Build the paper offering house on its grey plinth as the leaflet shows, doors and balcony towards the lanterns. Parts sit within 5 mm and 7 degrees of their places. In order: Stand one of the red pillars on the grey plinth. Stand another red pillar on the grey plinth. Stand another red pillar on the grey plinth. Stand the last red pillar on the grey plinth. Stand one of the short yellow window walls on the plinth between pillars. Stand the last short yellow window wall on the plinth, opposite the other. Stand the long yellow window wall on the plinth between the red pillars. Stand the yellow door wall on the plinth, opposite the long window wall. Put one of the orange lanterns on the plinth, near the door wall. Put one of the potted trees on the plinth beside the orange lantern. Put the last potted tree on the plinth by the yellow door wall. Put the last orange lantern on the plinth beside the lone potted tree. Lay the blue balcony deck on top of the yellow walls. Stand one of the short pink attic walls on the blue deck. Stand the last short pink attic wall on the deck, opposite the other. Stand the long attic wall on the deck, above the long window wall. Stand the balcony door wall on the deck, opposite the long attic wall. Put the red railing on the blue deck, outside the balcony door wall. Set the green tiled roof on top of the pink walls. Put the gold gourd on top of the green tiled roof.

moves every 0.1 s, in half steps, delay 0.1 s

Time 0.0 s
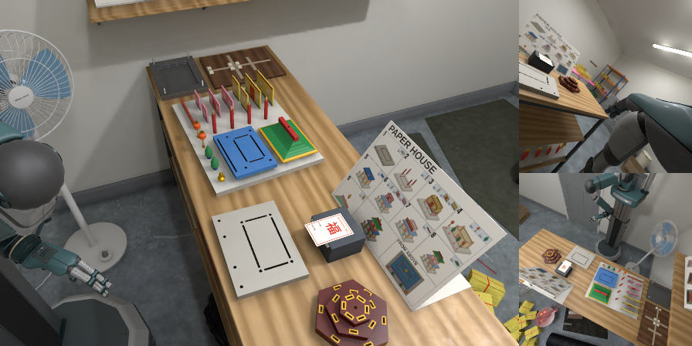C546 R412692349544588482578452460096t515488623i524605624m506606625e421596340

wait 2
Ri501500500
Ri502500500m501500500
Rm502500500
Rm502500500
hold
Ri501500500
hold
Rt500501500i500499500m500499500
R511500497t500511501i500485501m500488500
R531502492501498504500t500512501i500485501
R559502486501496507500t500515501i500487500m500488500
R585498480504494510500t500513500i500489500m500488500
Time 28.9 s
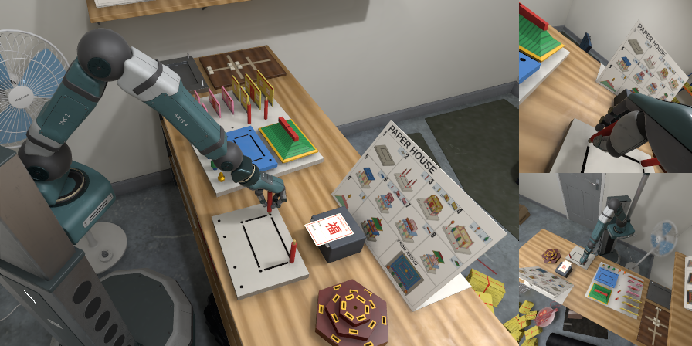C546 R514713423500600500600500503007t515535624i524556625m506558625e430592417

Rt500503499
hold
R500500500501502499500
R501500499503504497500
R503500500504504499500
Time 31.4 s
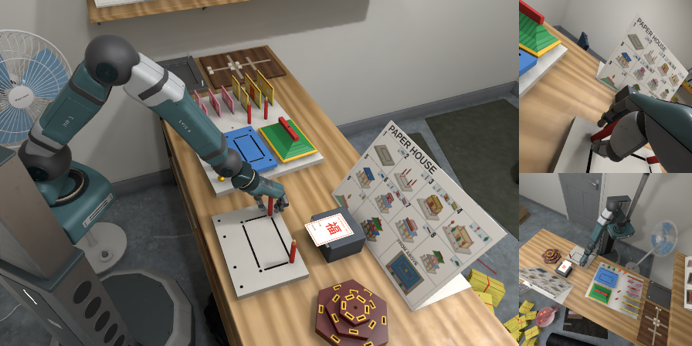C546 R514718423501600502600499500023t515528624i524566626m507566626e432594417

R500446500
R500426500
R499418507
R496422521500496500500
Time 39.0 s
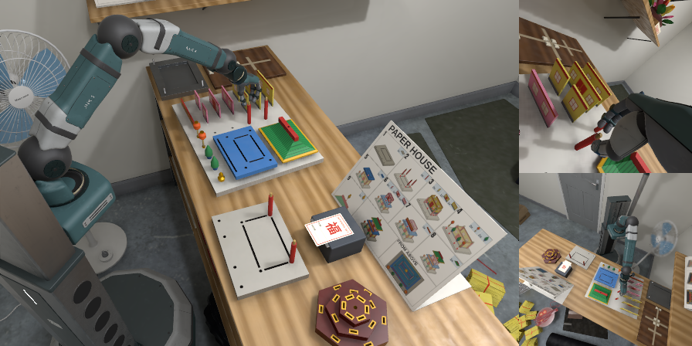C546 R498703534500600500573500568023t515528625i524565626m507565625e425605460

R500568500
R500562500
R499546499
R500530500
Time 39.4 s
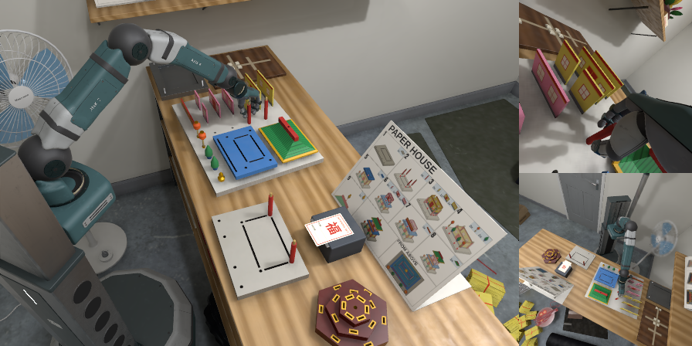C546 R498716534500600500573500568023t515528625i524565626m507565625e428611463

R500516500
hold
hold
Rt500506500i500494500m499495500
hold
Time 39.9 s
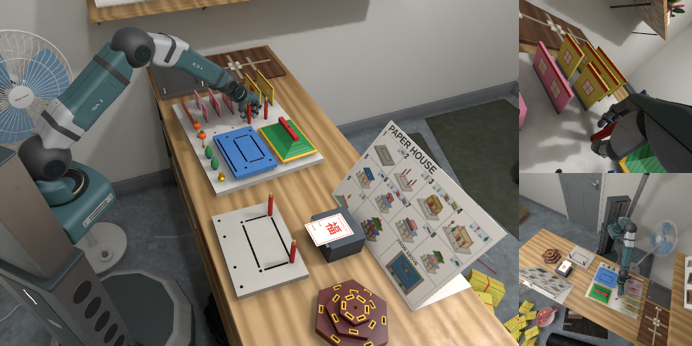C546 R498718534500600500573500568022t515528625i524565626m507565625e429612464

Rt500506500i500494500m500495500
Rt500505500i500495500m500495500
Rt500503499i500498499m500498499
Rt500506498i500496499m500497499
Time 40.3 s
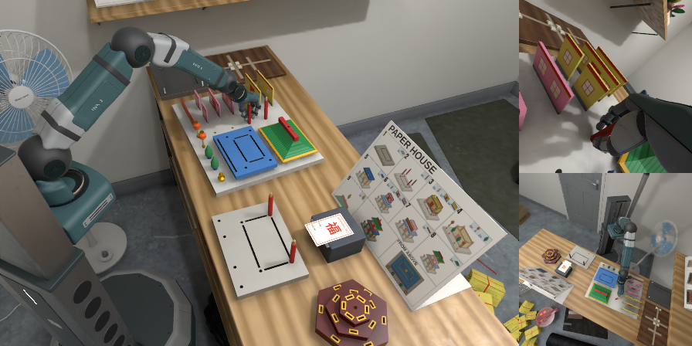C546 R498718534500600500573500568009t515535625i524558626m506559626e429612464

hold
Rm500497499
hold
hold
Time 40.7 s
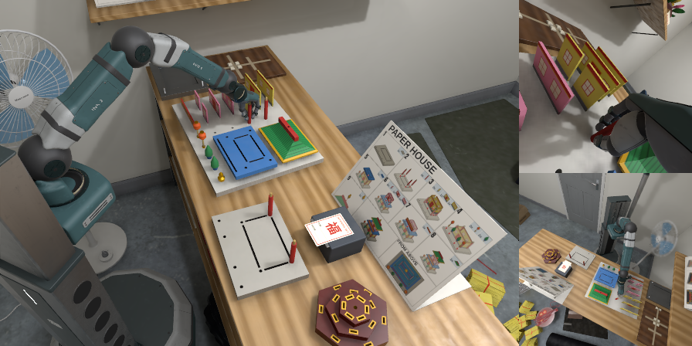C546 R499718534500600500573500568006t515536624i524556625m506559625e429612464

R500484500
R499466499
R497446486500502500500
R497438469500504500500
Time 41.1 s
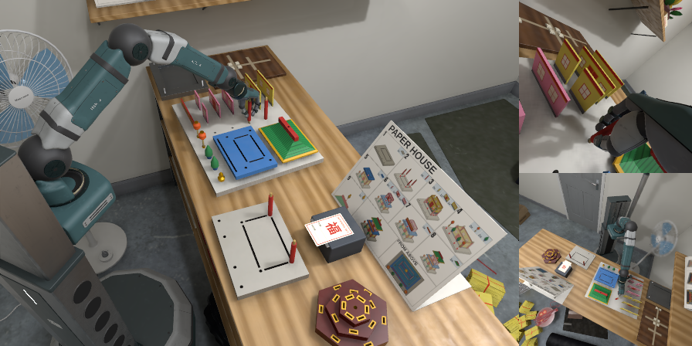C546 R498712533500600500573500568006t515536624i524556625m506559625e427608462

R496440439500508500500
R493454414499510501500
R492470398499512501500
R490486391499514501500
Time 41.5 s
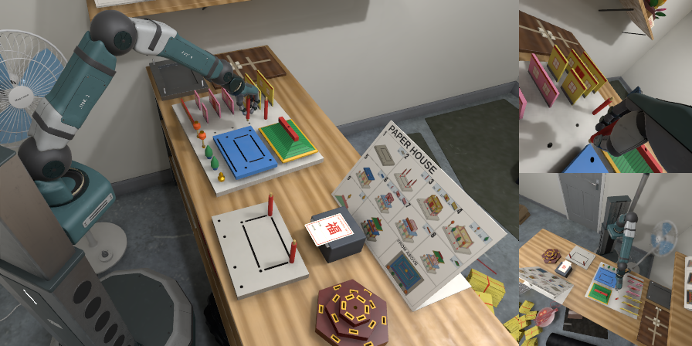C546 R497702517500600500578500563006t515536624i524556625m506559625e422596452

R493496388500516500500
R493502388500516500500
R492506387499516501500
R492506387499518501500
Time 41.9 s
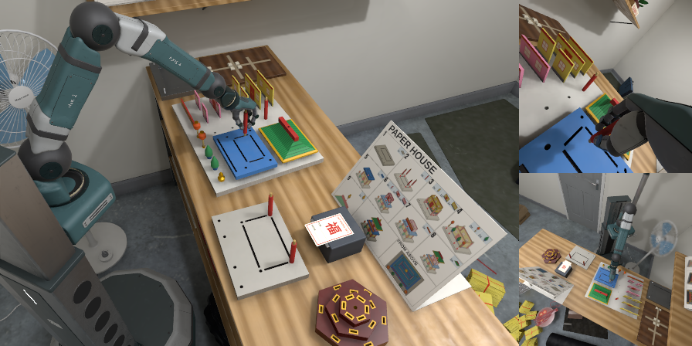C546 R494702494500600501585499553006t515536624i524556625m506559625e418588441

R493506385499520501500
R495508384499520501500
R497508384499520501500
R499506385499522501500
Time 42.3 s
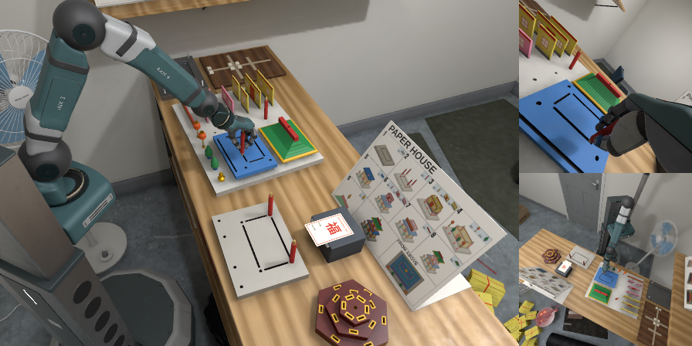C546 R493703470500600501592500539006t515536624i524556625m506559625e414584432

R502506385499524501500
R505508383500524500500
R507508383499524499500
R509508384499526501500
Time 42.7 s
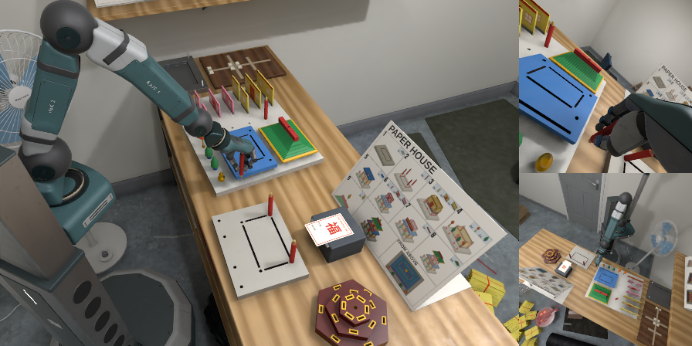C546 R493704447500600501597500522006t515536624i524556625m506559625e413582424

R513508383499526501500
R516508383499526501500
R519508383500526500500t501504499i499498499
R522508383499526499500
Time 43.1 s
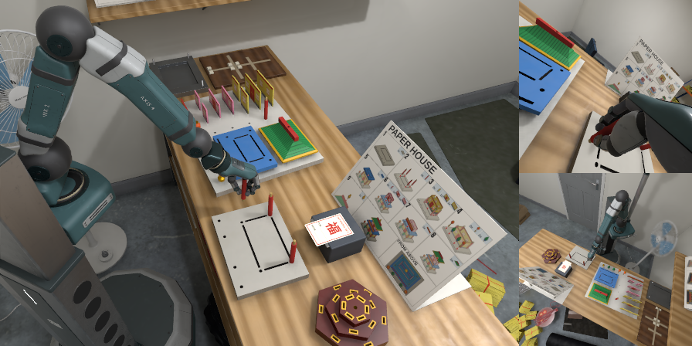C546 R495706423499600501600501503006t515536624i524556625m506559625e415582416

R524508383499526499500
R524508383499526501500
R526510384499524501500
R526512384499522499500
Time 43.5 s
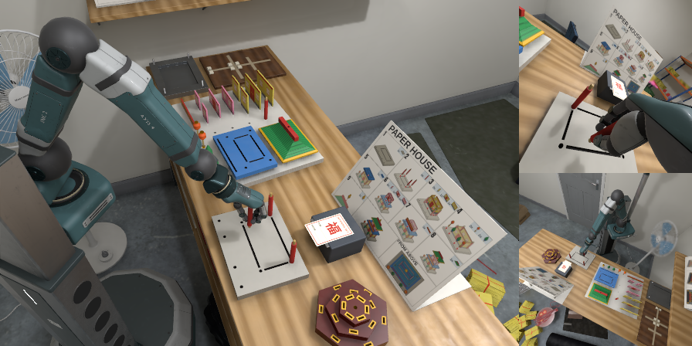C546 R500708400499600501599501484006t516536624i524557625m506559625e419585409

R526516387499522499500
R524518394500520500500
R519520417500516500500
R511520443499510499500
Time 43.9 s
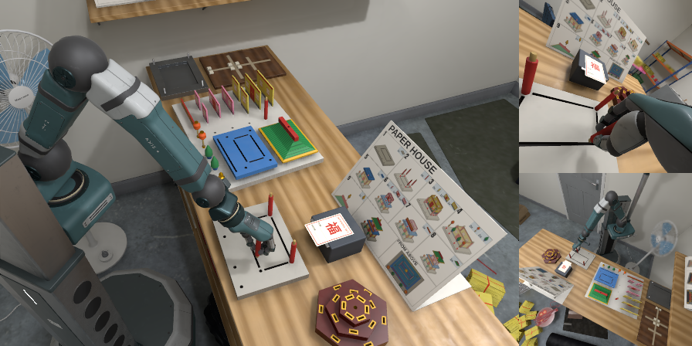C546 R505712380499600501595501470006t516536624i524557625m506559625e424590400

R504514470
hold
hold
hold
R500500497499498499500
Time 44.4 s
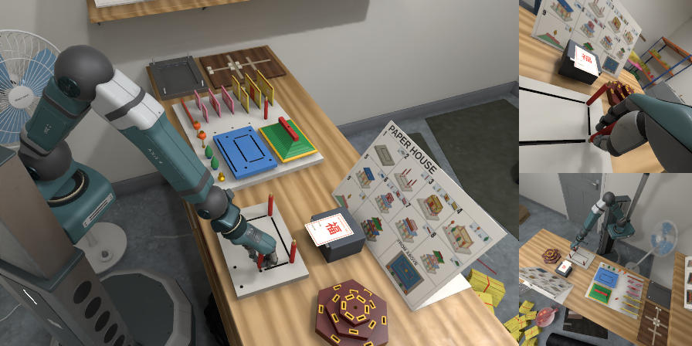C546 R506713376500600500595500469006t516536624i524557625m506559625e426591399

R499500499496498496500
R499502499496496496500
R500502500496496496500
R500502500496496496500
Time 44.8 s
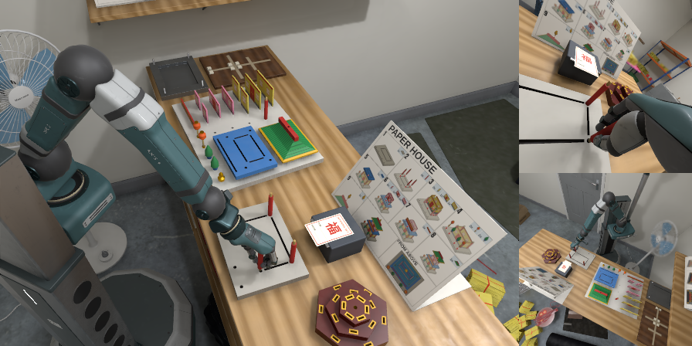C546 R506714376502600498596497471006t516536624i524557625m506559625e426591398

R499502501496496496500
R499500501496498496500
R500502500496498496500
R500504500497498497500
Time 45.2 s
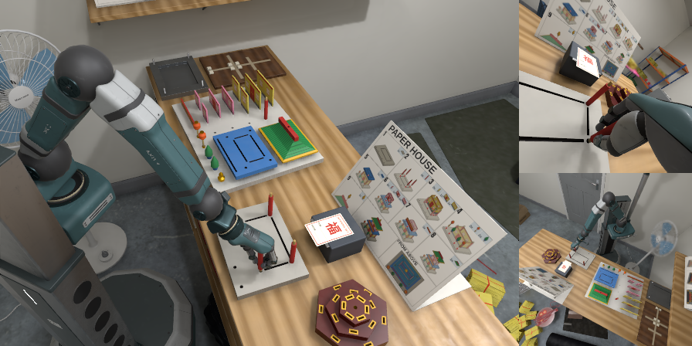C546 R506714376506600495596493473006t516536624i524557625m506559625e426591398

R500506500
R500510500
R500514500
R500516500
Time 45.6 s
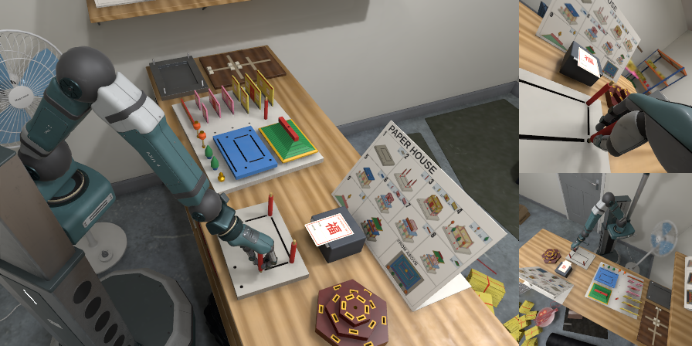C546 R506716376506600494596492474006t516536624i524556625m506558625e427592398

R500516500t499503499m500497499
hold
R500504500
hold
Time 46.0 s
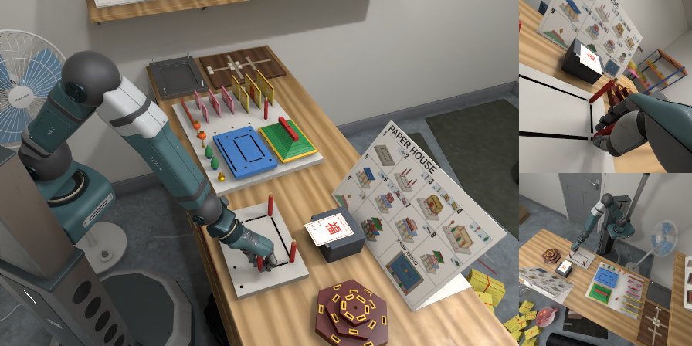C546 R506718376506600494596492474006t515536624i524556625m506558625e429593398

hold
R500496500
R500492500
R500492500
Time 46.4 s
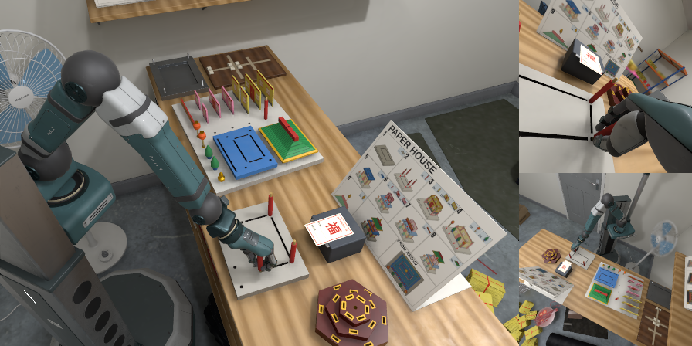C546 R506717376506600494596492474007t515536624i524556625m506558625e428593398

hold
hold
hold
R500502500503502503500
R503502500504502504500
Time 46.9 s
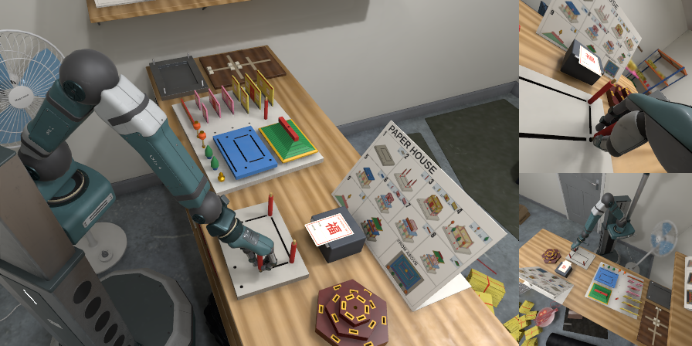C546 R506717376506600495596493473007t515536624i524556625m506558625e428593398

R503502500504502504500
R503502500504504504500
R503502500503502503500
R500506500
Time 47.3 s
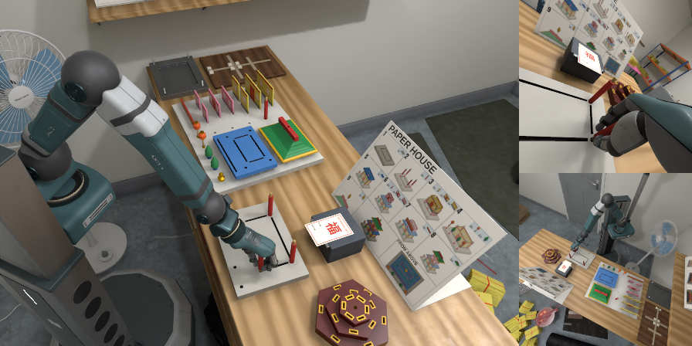C546 R506718376503600497596497471007t515536624i524556625m506558625e429593398

R500508500
R500508500
Rt499504499i500499500
hold
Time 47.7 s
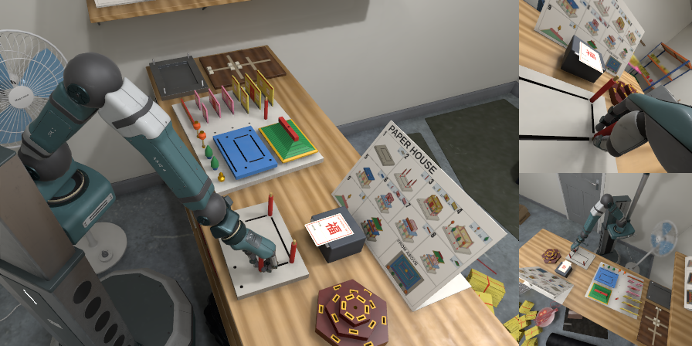C546 R506719376502600497596497471007t515535624i524556625m506558625e429594397

hold
R500494500
R500490500
R500492500
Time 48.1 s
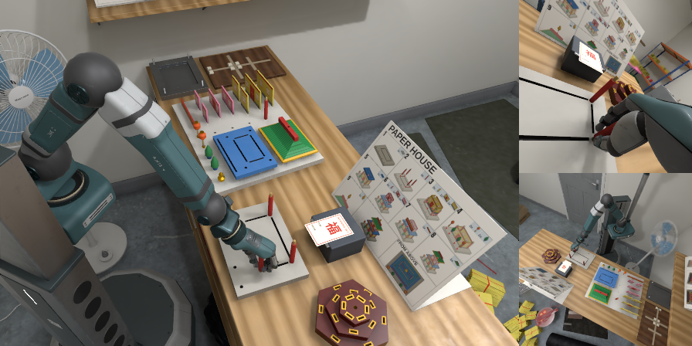C546 R506718376502600497596497471007t515535624i524556625m506558625e429594398

hold
hold
R500492500497498497500
R497486500494496494500
R496492501490492490500
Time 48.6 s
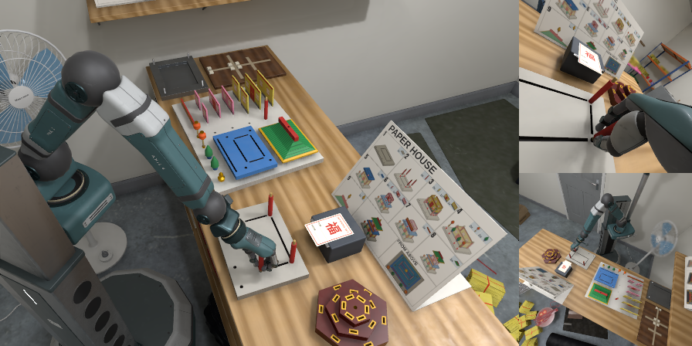C546 R506717376504600496596495472007t515536624i524556625m506558625e428592398

R499502501486490486500
R499508501487492487500
R499508501490494490500
R499506501
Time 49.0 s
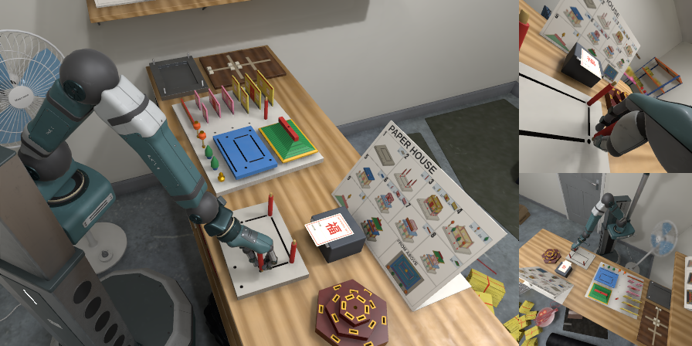C546 R506717376513598488597485479007t515536624i524556625m507558625e428593398

hold
hold
hold
R500492500503502503500
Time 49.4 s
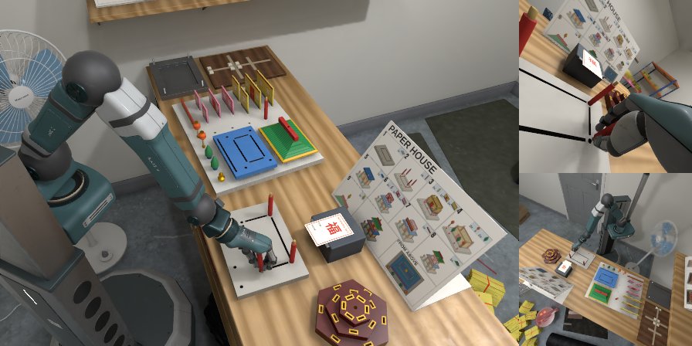C546 R506717376515598487597483480007t515536624i524556625m507558625e429593398

R501486499507506504500
R503492497511510509500
R503504497514512514500
R503508497514510514500
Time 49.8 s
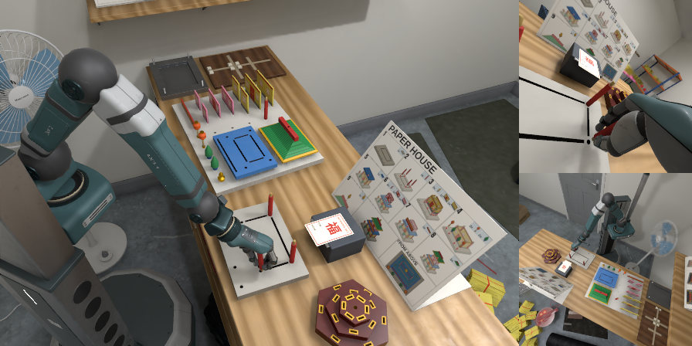C546 R506716376507600494596491473007t515536624i524556625m507558625e428593398

R503506497510508510500
R501504499t501504499m500497498
hold
hold
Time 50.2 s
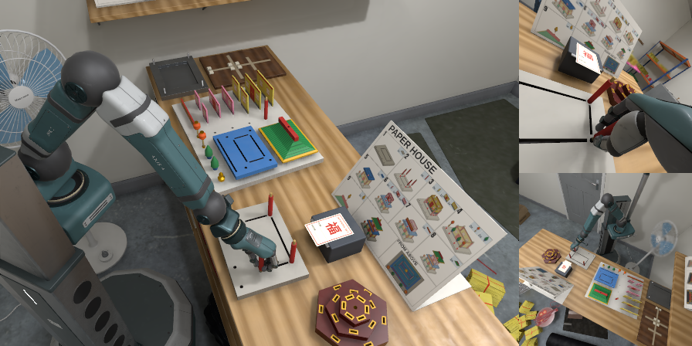C546 R507717376503600498595497470007t515535624i524556625m507558625e429593398

hold
R500500500503502500500
R500502500503504500500
R500502500506506500500
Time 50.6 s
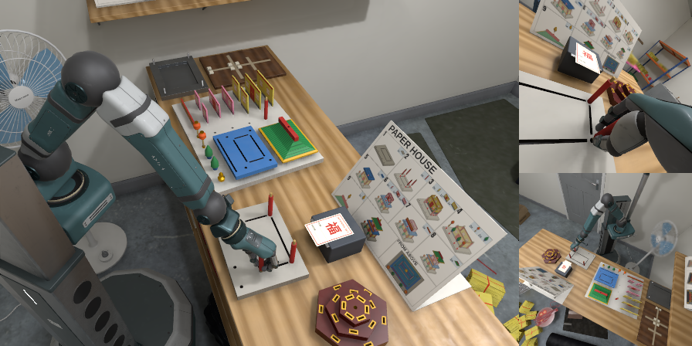C546 R507718376503600499595497468007t516535624i524556625m507558624e429594397

hold
R500502500503504500500
R500506500
R500508500500500500500
